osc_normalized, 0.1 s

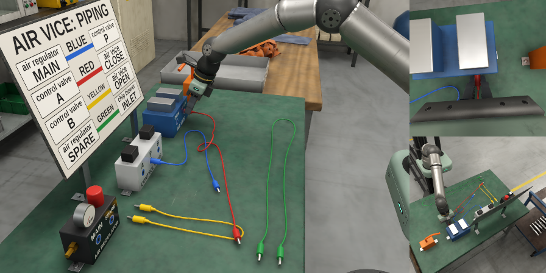R 749 -162 49, 37 0 -93, 0 -100 0, 12. Camera 451 863 567, 20 -84 -50, -97 -24 1

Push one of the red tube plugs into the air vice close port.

[0.000, 0.000, 0.000, 0.000, 0.000, 0.000, 0.49]
